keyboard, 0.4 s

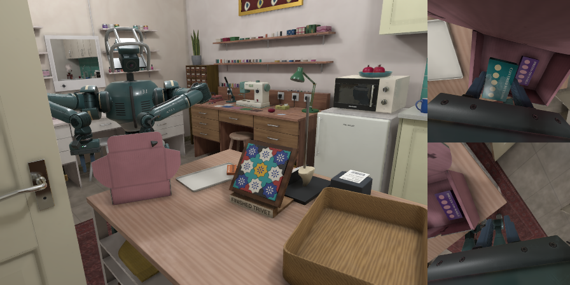R -543 430 1113, -1 100 1, -96 0 -29, 24. L -291 448 1146, 0 100 0, -96 0 -27, 53. Base. Camera 557, -1 29 96, 100 4 0

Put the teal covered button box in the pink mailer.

L> a6 s3 x2
